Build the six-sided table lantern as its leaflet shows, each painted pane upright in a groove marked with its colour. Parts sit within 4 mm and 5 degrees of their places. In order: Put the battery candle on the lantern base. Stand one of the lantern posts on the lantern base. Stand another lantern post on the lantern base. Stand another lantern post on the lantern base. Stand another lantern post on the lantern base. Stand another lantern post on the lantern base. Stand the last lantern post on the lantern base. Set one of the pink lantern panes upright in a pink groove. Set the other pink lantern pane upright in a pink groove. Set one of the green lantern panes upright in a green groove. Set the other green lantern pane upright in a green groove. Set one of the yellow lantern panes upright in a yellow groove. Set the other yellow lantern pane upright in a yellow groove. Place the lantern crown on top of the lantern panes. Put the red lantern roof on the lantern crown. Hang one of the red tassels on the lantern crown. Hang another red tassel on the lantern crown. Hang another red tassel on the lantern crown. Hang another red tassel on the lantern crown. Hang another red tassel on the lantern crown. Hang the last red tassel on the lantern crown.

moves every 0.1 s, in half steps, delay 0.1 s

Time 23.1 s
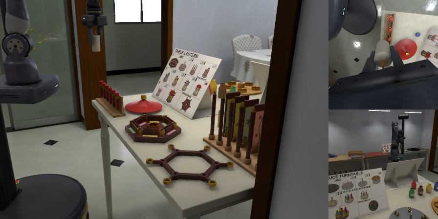C519 R420542605499600500567501574037e346450584

B533449513
B536446514
B537444514
B538442515
B538440515
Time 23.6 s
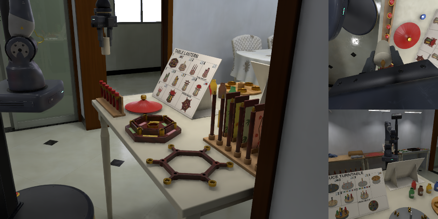C519 R437542580499600500563501578037e364450555

B539439515
B540439515
B540440515
B539440515
B538441515
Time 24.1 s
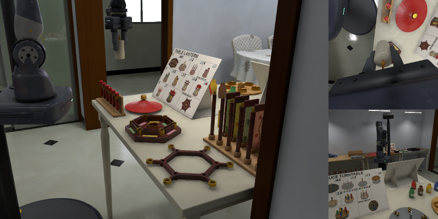C519 R456542555499600500559501581037e381450529

B538442515
B537443515
B535445514
B534448513
B532451512
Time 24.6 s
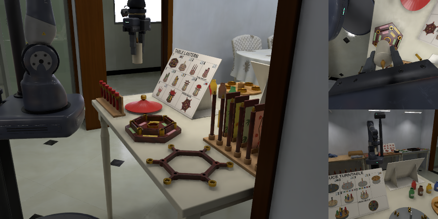C519 R476542530499600500554501584037e403450500

B530454511
B527458510
B524462510
B522466509
B519471507
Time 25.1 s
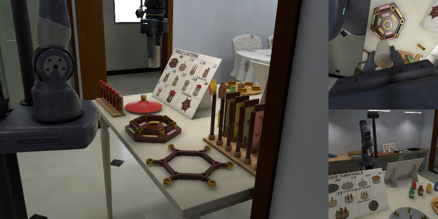C519 R493542511499600500550500586037e424450476

B516476506
B512481505
B509485504
B506491502
hold
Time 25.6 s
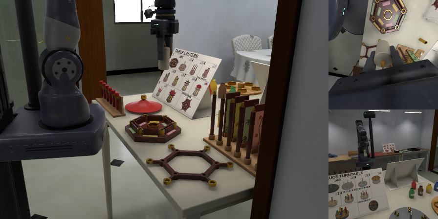C519 R500542504499600500549500587037e431450468

hold
hold
hold
hold
R497508505
R492518512
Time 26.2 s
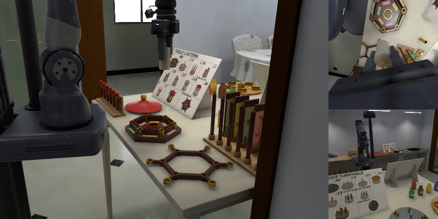C519 R500543504499600500549500587037e432450468

R487536521
R483554530
R479572538
R477580543
R477584543
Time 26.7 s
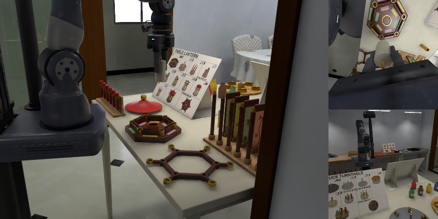C519 R495559513499600499549501587037e439451474

R477588541
R480590536
R481592532502500498500
R484590525
R487588521
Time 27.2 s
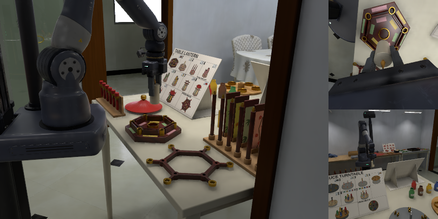C519 R490582522500600499549501587037e450456485

R494576511
R497560505
R498540500
R500522498
R500508498
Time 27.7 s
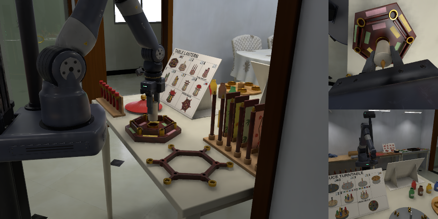C519 R489599525500600500549500587037e461465498

hold
hold
R500500498
R499504496
R497506494
R497508494
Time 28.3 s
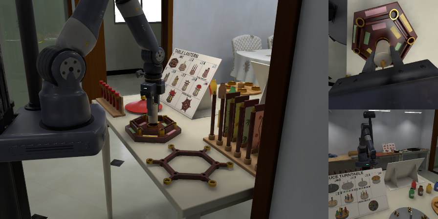C519 R488600524500600500549500587037e462465499

R500510498
R500510498
R500508498
R500510498
R500510498
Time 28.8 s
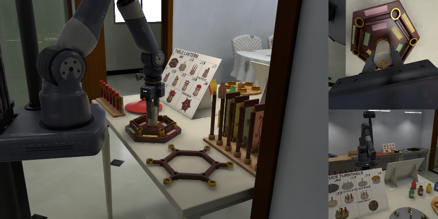C519 R488603524500600500549500587037e463467500

R500510498
R500508498
hold
hold
hold
R498500498500500500521
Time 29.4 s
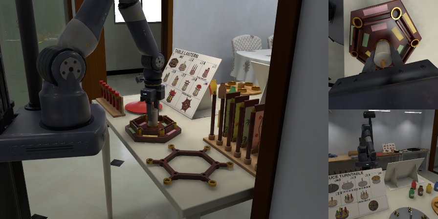C519 R488605524500600500549500587037e465468502

hold
hold
hold
hold
hold
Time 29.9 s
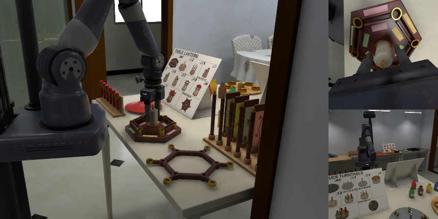C519 R488606524500600500549500587058e465469502

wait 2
R500488498
R500474498
R500454498
R502438498
R507432495
R521432490500500500495
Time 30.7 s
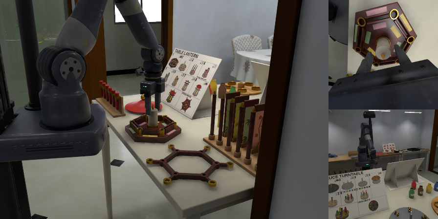C519 R489595524500600500549500587058e457461494

R543436482
R564438474500500500491
R575442468
R581448467500500500492
R583456467
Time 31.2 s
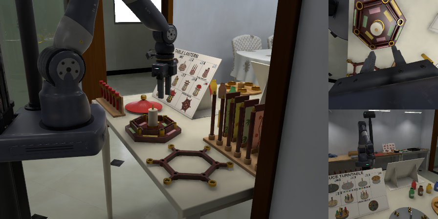C519 R502579519500600500549500587044e455458486

R587462466
R587466464
R589466463
R587470466
R583476467500500498497
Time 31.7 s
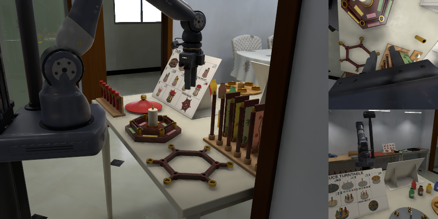C519 R528568509500600500549500587036e466461481

R572482471
R557488477
R536496485
R521502490
R509502494
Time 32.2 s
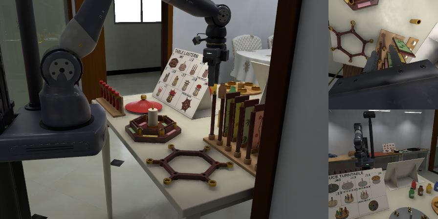C519 R544565504500600500549500587033e473465480

hold
R498498498500500500500
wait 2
R498508500
R498520498
R498538498
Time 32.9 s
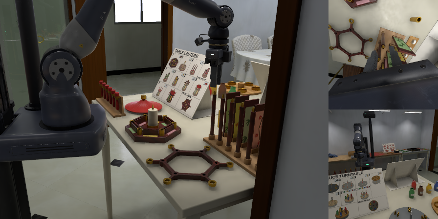C519 R545567503500600500549500587033e475467480

R498552498
R498556498
R498548498
R498534498
R498520498
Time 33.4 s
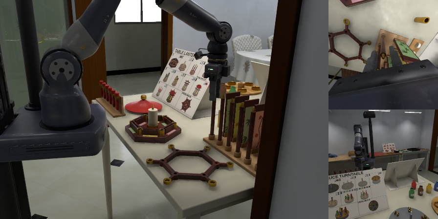C519 R545579503500600500549500587033e479470481

R498508500
hold
R500498498
R500498498500500500474
hold
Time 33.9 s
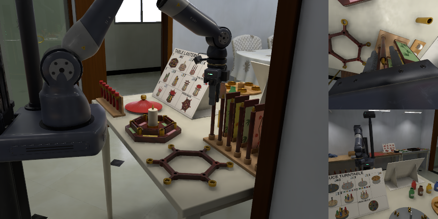C519 R545582503500600500549500587033e481471482

hold
hold
hold
hold
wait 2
R498488498
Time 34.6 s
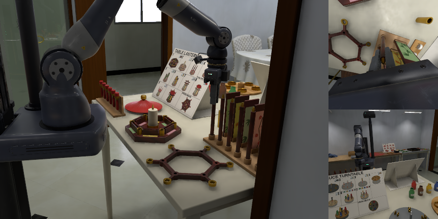C519 R545582503500600500549500587013e481472482

R498474498
R498456498
R492442499
R474428505
R455420512500498500500
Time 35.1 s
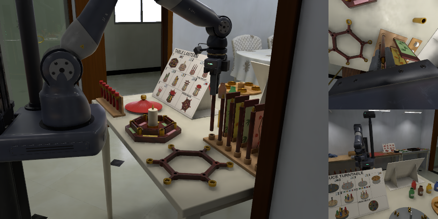C519 R543569504500600500549500587013e474466480

R434422518500496500500
R420436521500494502500
R411448524500494502500
R405458527500494500500
R401470528500494500500
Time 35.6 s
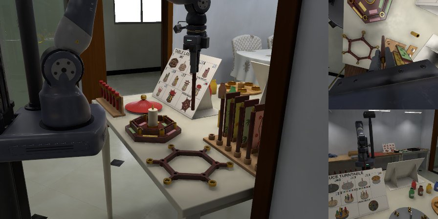C519 R521553510500600500544500590013e453455477

R399478528500492502500
R399484528500492502500
R398492529500494502500
R398502529500494502500
R399510528500494502500
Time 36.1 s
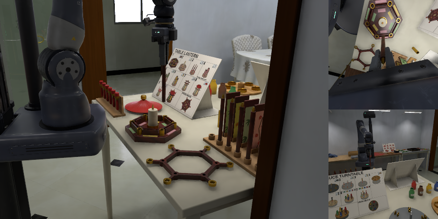C519 R493550519500600500538500592013e435450472

R401520528500494502500
R405532527500492502500
R417550525
R431564521502496500500
R455568512
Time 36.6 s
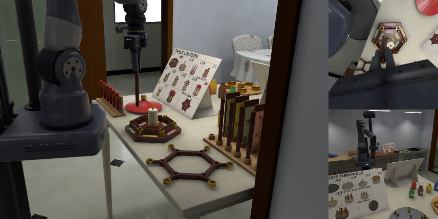C519 R470560525500600499533501594013e430450471

R481560506500498502500
R494546501
R498528500
R500512498
hold
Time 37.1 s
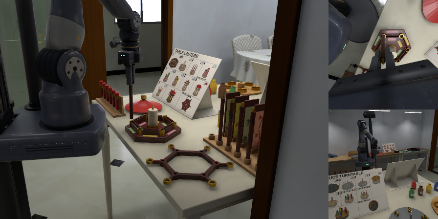C519 R467571526499600499532501595013e434451478

R500500498
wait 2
R502502500
R504508501
R504510501
R502508500
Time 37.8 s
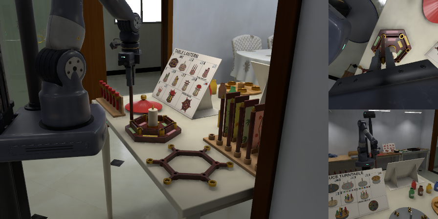C519 R467572527499600499532501595013e435452480

R500508498
R499510496
R500510498
R500508498
R500508498
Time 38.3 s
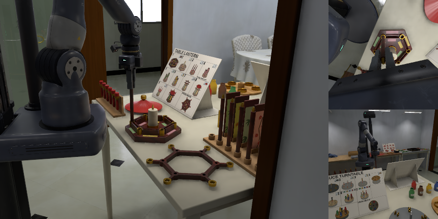C519 R467575527499600499532501595013e437452481

R500510498
R500510498
R500508500
R500508500
R500508498
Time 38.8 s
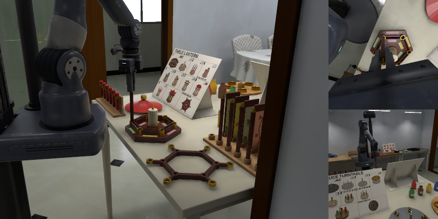C519 R467578527499600499532501595013e438453484

R500504498502500500500
hold
hold
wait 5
R500500500500500500517
hold
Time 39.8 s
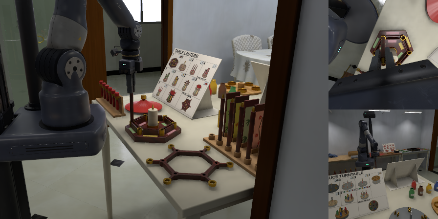C519 R467579527499600499532501595013e438453484

hold
hold
hold
hold
R500488498
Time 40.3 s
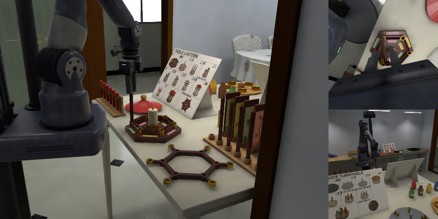C519 R467579527499600499532501595030e438453484

R500472498
R500454498
R501440496
R509440494
R522450488
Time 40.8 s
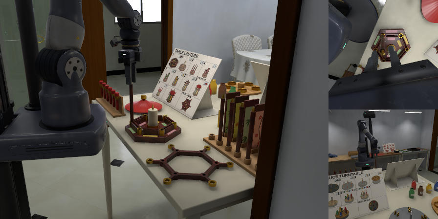C519 R468566526500600499532501595030e433451475

R549462477
R574470468
R589478462
R594486458500500498503
R596494458
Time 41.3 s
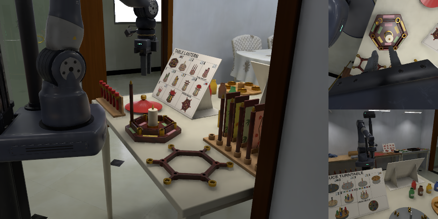C519 R488559518499600500532500595033e436451473

R598500458
R598504456
R598504456
R598506458
R598510458
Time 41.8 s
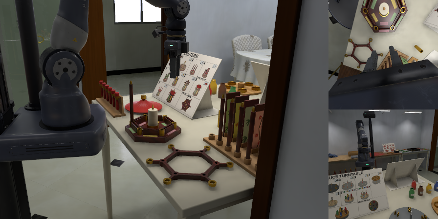C519 R512559508499600500532500595033e447453476

R596512458
R596512458502500498500
R594514458
R590514459
R577516466
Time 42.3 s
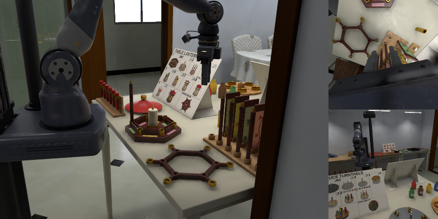C519 R540563496500600501532499595033e469462476

R560514473
R540512483
R523510490
R507506495
hold
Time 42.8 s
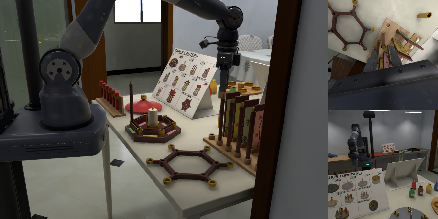C519 R550566492500600501532500595033e477467475

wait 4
R498498500
hold
hold
R498498498
hold
hold
R498506498
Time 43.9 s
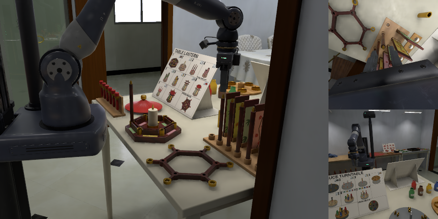C519 R550566492500600500532499595033e477467475

R498518498
R498536498
R498550500498500502500
R498552500
R500546500
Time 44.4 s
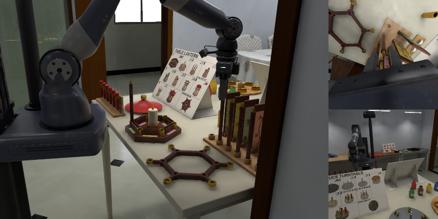C519 R550577492499600500532501595033e482471476

R498532498
R498520498
R498508498
hold
hold
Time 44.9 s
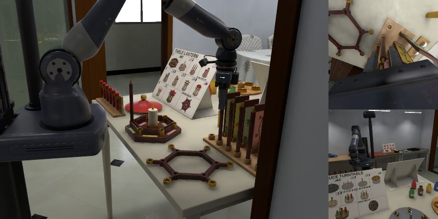C519 R550582492499600500532501595033e484473477

R498498498500500498474
hold
hold
hold
hold
hold
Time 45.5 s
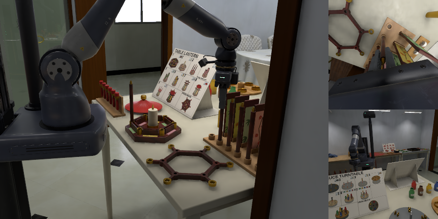C519 R550582492500600499532501595013e483473477

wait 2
R498486498
R498472498
R498454500
R494440503
R480422512
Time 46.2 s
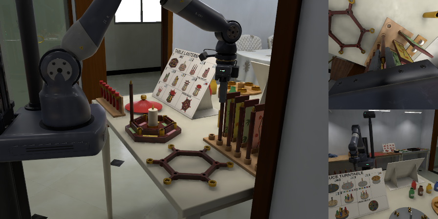C519 R550573492500600499532500595013e479469476

R464412523
R446420536
R431434547
R421454555
R415468560
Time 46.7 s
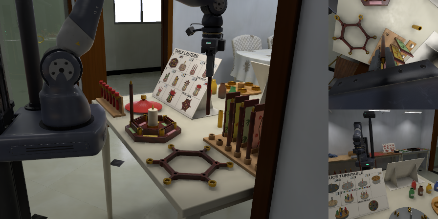C519 R537555502501600499532501595013e466461477

R412480563502500502500
R411488561
R410498563
R412504563
R414512562
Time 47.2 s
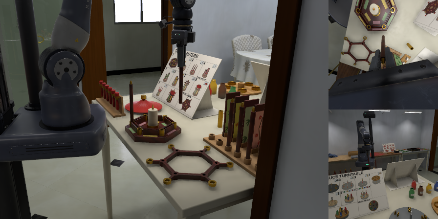C519 R510551521500600500532500595013e448454479

R412516563
R414524562
R415530560
R419540557
R428546552
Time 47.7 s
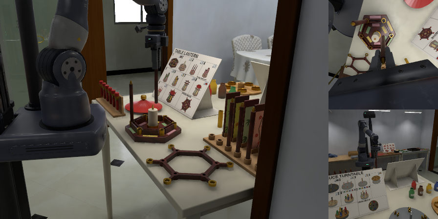C519 R489558536500600500532500595013e442453482

R448552538
R468552524
R486542511
R496526501
R499514496
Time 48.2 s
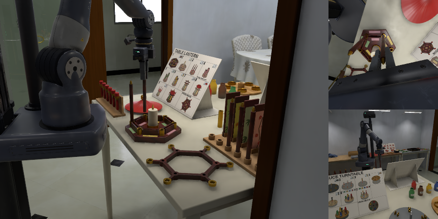C519 R479570544500600500532500595013e443456491

hold
R502498498
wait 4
R502500498
hold
hold
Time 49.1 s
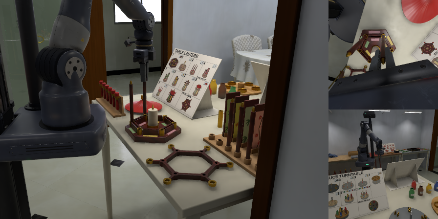C519 R479572544500600500532500595013e444456491

hold
R500500498500500498500
R500502498
R500506498498500498500
R500510498
R500510498
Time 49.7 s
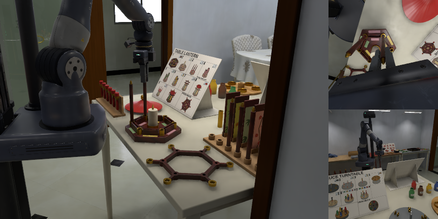C519 R479573544501600499532501595013e444456492

R499510496
R500510498
R502512498500500498500
R502510498
R501510496
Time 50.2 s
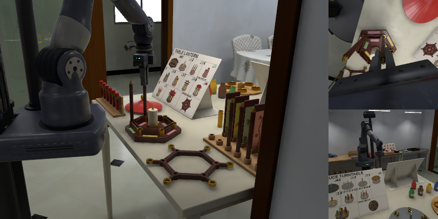C519 R479576544501600499532501595013e445457494

R499510496
R500510498
R500508498
hold
hold
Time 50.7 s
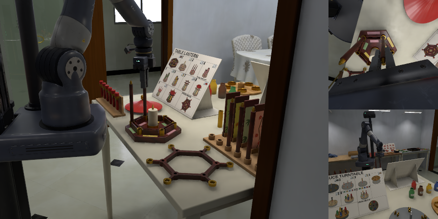C519 R479578544501600499532500595013e446458496

hold
R502498498500500500517
hold
hold
hold
hold
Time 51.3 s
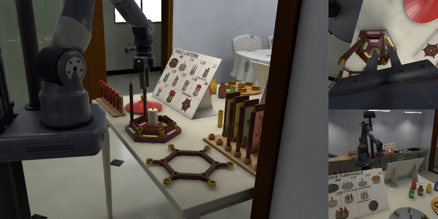C519 R479578544501600499532501595030e446458496

hold
hold
hold
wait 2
R499488496
R499474496
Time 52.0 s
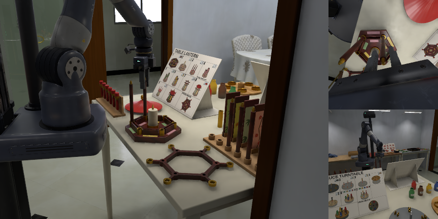C519 R479578544501600499532501595030e446458495

R500456498
R502442498
R506442491
R517452483
R539462467
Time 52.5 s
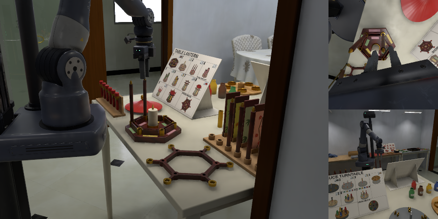C519 R480567543501600499532500595030e442455489

R558468451
R570478438
R575486433500500500503
R579492433
R579496433
